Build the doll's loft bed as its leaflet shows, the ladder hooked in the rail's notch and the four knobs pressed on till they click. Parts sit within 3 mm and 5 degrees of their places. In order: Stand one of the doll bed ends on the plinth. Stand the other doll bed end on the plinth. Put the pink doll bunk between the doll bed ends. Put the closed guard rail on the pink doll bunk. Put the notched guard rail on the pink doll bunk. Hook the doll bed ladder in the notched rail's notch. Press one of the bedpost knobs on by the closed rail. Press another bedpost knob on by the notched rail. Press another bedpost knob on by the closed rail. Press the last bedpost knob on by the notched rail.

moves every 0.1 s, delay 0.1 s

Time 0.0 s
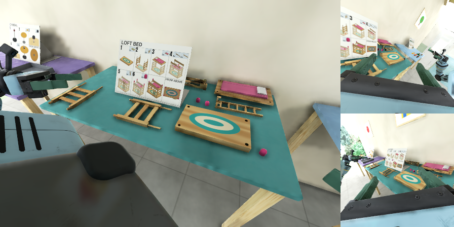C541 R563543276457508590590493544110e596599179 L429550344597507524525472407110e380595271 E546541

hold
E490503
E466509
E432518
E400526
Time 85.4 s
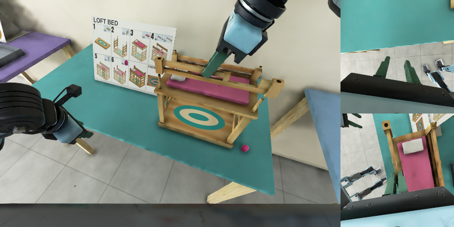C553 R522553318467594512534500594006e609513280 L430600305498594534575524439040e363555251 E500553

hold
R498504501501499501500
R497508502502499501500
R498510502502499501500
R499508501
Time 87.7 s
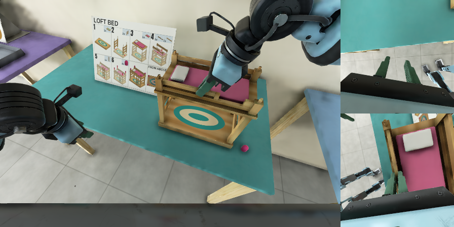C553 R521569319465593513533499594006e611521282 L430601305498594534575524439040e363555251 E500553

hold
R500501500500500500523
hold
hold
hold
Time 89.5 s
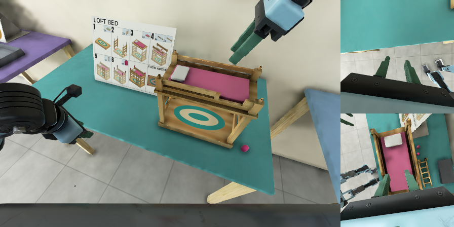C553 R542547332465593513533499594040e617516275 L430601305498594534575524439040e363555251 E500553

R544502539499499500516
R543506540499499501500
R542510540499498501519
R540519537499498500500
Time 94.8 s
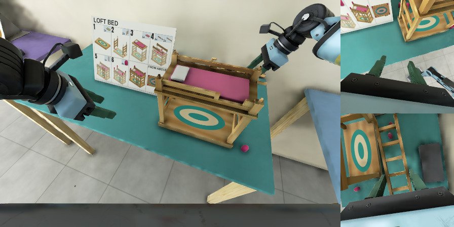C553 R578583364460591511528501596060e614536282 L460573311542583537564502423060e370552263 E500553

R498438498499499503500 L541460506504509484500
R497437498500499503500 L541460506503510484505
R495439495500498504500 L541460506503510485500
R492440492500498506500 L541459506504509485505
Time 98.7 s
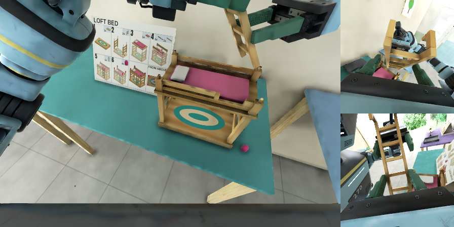C553 R534530319404523483486512598060e629541269 L525517319597520510513489401083e415555295 E500553

L500501500499499500460
L500500500500499500460
L499500501501500500490
L499500501500500500490
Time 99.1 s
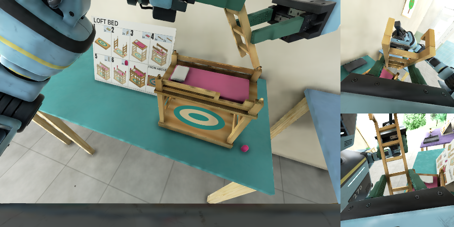C553 R534530320404523484486512598060e629541269 L525517319597520510513488402061e415555295 E500553

L500500501500499500490
L500500501
hold
hold
R499500499500500500526
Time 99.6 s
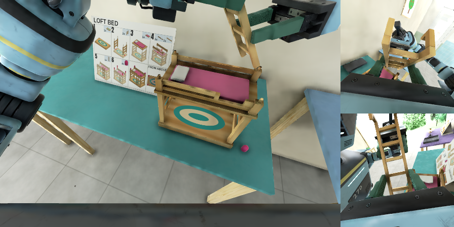C553 R534530320404523483486512598060e629541269 L525517319597520510513488402061e415555295 E500553

hold
R500500500
hold
hold
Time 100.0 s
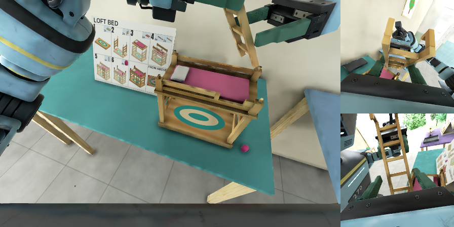C553 R534530319404523483486512598086e629541269 L525517319597520511514488402061e415555295 E500553

hold
R507498501 L498502496497500501500
R516496502 L497505491494498502500
R525494503 L495509485490497503500e488496497
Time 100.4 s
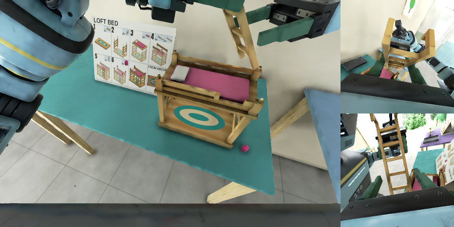C553 R537529320404523483486513598086e630541268 L524518317597522511515484402061e414555294 E500553

R530494503501500498500 L493511480486496503500
R527498500504502492500 L491514475482494504500
R521505496507505484500 L490518471479493506500
R517511492510507478500 L491520470478492507500
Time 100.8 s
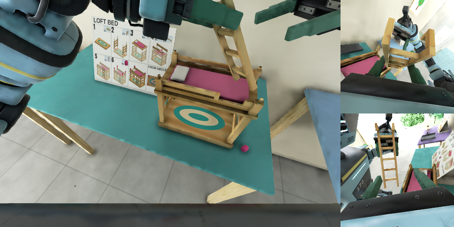C553 R548528320407535488491509599086e633538263 L521525307594531512524461411061e407553292 E500553

R516514490511508475500 L493523471480491508500
R516515490511509473500 L498529475483488511500
R516514491512509473500e507482483 L503534481487486513500
R517513490512509473500 L509538489493485514500
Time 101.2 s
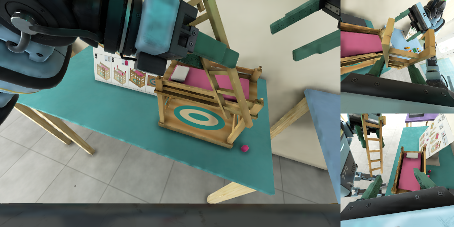C553 R555534316427568508503492600086e637531256 L520537296586548518545446429061e407549293 E500553

R518512490511509473500 L513539496499484515500
R518512490511509472500 L516537502503484516500
R519511490511508473500 L517536505506485517500
R519510490511508474500 L517536506507485517500e544482509
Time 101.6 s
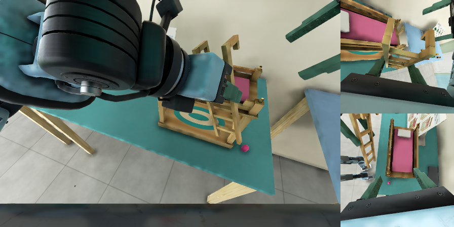C553 R562539312457586526509475596086e638527253 L525551296569563535568458440061e416545296 E500553

R518508490511508475500 L517536506507485516500e547484506
R515506491510507478500 L516535506507485516500
R512505493507506483500 L515533505506486516500
R508504496505504488500 L514529504505488514500
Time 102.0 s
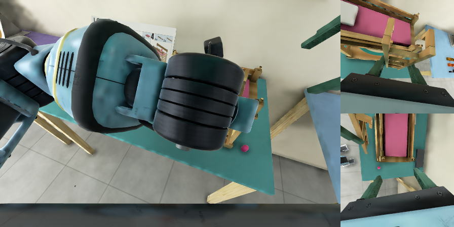C553 R570542308494589544508456590086e637523252 L533568299539573556589486456061e442538299 E500553

R505503497503502492500 L512525504505490511500
R503501498501501495500 L508522506503494507500
R501500499 L506519508502497504500
R500501500500500499500 L503515508
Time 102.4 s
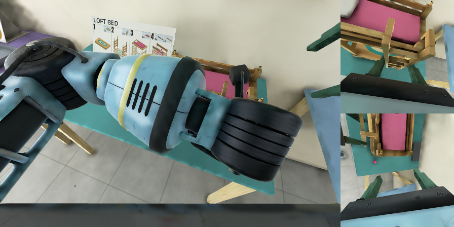C553 R571543307502588547506453588086e636522253 L537578302524574563594499466061e453539298 E500553

R500501500 L503511506
L501508504
L501504502
hold
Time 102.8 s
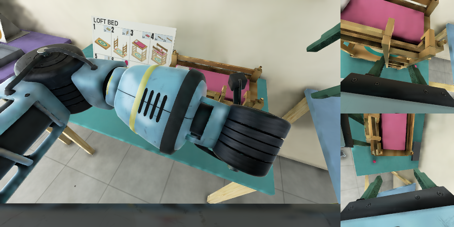C553 R571543307503588547506453588086e636522253 L538582304524574563594499465061e453541298 E500553

hold
L500500500
hold
L500501501
L502504503499500500500
L503508506498500501500
L503510505
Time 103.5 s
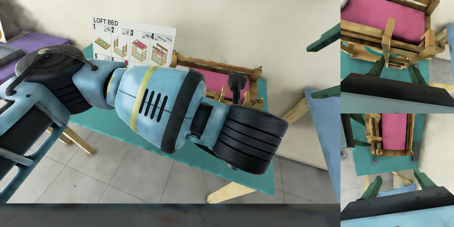C553 R571543307503588547506453588086e636522253 L538582305524574563594499465061e453541298 E500553

L502510503
L501509501
L500509500
L500509500
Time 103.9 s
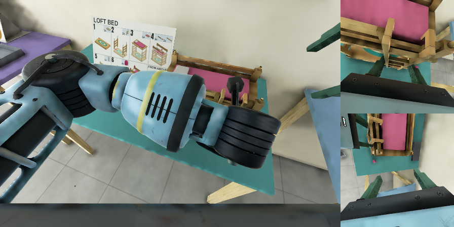C553 R571543307503588547506453588086e636522253 L539587306523575562594499465061e454544297 E500553

L500509500
L500509500
L500508501501500500500
L500506501
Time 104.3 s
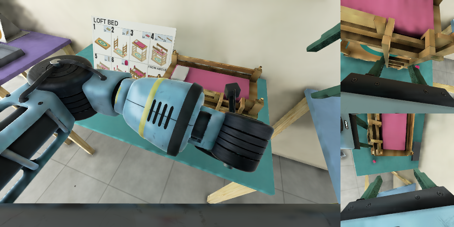C553 R571543307502588547506453588086e636522253 L539591306523575562594499465061e454546297 E500553

L500504501501500499500
L500502500
hold
hold
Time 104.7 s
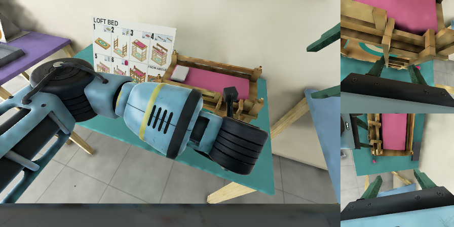C553 R571543307502588547506453588086e636522253 L539592306524574563594499465061e453547297 E500553

L500501500500500500523
hold
hold
hold
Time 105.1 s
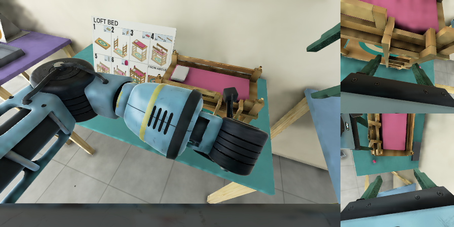C553 R571543307502588547506453588086e636522253 L539593306524574563594499465084e453547297 E500553

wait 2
R499497499498500501493 L498494495e501493500
R499493499495499503477 L496488489
R498488498492498506500 L494481484
R498485497490497508486 L492479483
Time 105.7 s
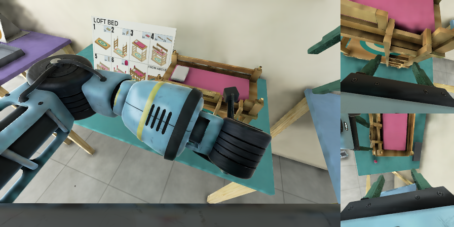C553 R571541306499591542506458590063e636521253 L538589303524574563594499465084e453544297 E500553

R498485497489498508500 L484483486498500500500
R498487498490498506496 L475491491495500500500
R498490499493498504500 L464501499492501499500
R499494499496499503500 L455509505490502498500
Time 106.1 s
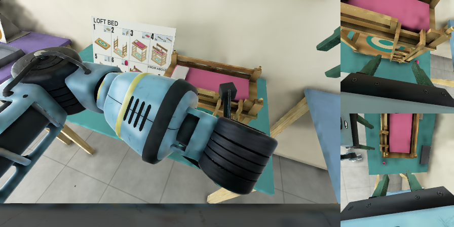C553 R570536305489595530507471595047e635520255 L531583298524576560594498465084e449542298 E500553

R499497499498500502500 L449513508489502498500e434510498
R499498500498500501500 L447514508488502499500e431509492
R500499500 L445512509488502499500e430509485
L444510509489501499500e431507479
